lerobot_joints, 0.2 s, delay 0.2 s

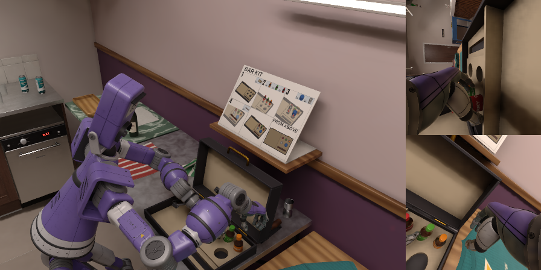R joints 88 75 -43 101 79 -72 11, 528 -378 189, 0 0 -100, 98 20 0, 29, tips 15 25 124, 21 69 126, 4 69 125, -12 69 122. L joints 87 8 -84 103 24 -51 -17, 468 -212 48, 73 -16 -67, 22 98 1, 68, tips 12 -7 125, 21 -90 126, 4 -90 125, -13 -93 122. Torso joints 411. Base. Camera 32 -1184 1077, 32 82 -48, 93 -36 0
{"right_j1.pos": 87.8, "right_j2.pos": 75.4, "right_j3.pos": -43.1, "right_j4.pos": 101.2, "right_j5.pos": 79.4, "right_j6.pos": -72.5, "right_j7.pos": 10.5, "right_grip.pos": 30, "right_thumb_x.pos": 14.8, "right_thumb_y.pos": 25.2, "right_thumb_z.pos": 124.4, "right_index_x.pos": 20.6, "right_index_y.pos": 68.9, "right_index_z.pos": 125.7, "right_middle_x.pos": 4.0, "right_middle_y.pos": 68.7, "right_middle_z.pos": 124.9, "right_ring_x.pos": -12.5, "right_ring_y.pos": 68.7, "right_ring_z.pos": 121.9, "left_j1.pos": 86.9, "left_j2.pos": 8.0, "left_j3.pos": -84.0, "left_j4.pos": 102.9, "left_j5.pos": 23.6, "left_j6.pos": -51.1, "left_j7.pos": -17.4, "left_grip.pos": 71, "left_thumb_x.pos": 12.3, "left_thumb_y.pos": -7.0, "left_thumb_z.pos": 124.7, "left_index_x.pos": 21.2, "left_index_y.pos": -90.2, "left_index_z.pos": 125.5, "left_middle_x.pos": 3.7, "left_middle_y.pos": -89.7, "left_middle_z.pos": 125.0, "left_ring_x.pos": -12.5, "left_ring_y.pos": -93.1, "left_ring_z.pos": 121.6, "t1.pos": 411.5, "forward.pos": 0.0, "left.pos": 0.0, "turn_left.pos": 0.0}

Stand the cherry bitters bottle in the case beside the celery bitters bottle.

{"right_j1.pos": 87.8, "right_j2.pos": 75.4, "right_j3.pos": -43.1, "right_j4.pos": 101.0, "right_j5.pos": 79.5, "right_j6.pos": -72.4, "right_j7.pos": 10.4, "right_grip.pos": 29, "right_thumb_x.pos": 14.8, "right_thumb_y.pos": 25.3, "right_thumb_z.pos": 124.4, "right_index_x.pos": 20.8, "right_index_y.pos": 69.2, "right_index_z.pos": 125.0, "right_middle_x.pos": 4.1, "right_middle_y.pos": 67.9, "right_middle_z.pos": 124.9, "right_ring_x.pos": -12.4, "right_ring_y.pos": 68.8, "right_ring_z.pos": 121.9, "left_j1.pos": 88.1, "left_j2.pos": 8.7, "left_j3.pos": -82.5, "left_j4.pos": 108.6, "left_j5.pos": 24.5, "left_j6.pos": -56.6, "left_j7.pos": -15.8, "left_grip.pos": 87, "left_thumb_x.pos": 20.3, "left_thumb_y.pos": 8.3, "left_thumb_z.pos": 122.7, "left_index_x.pos": 21.2, "left_index_y.pos": -90.1, "left_index_z.pos": 125.5, "left_middle_x.pos": 3.7, "left_middle_y.pos": -89.9, "left_middle_z.pos": 125.0, "left_ring_x.pos": -12.5, "left_ring_y.pos": -91.5, "left_ring_z.pos": 121.5, "t1.pos": 411.4, "forward.pos": -0.2, "left.pos": 0.1, "turn_left.pos": 0.0}
